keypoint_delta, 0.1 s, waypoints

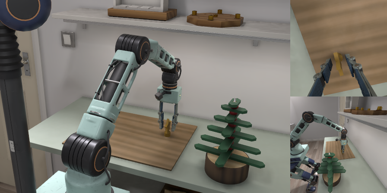R 111 683 1336, -1 100 0, -93 -1 37, 44. Base. Camera 746, 1 38 93, 100 -2 0

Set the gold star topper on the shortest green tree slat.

R501500499500501502500501502 B500500500
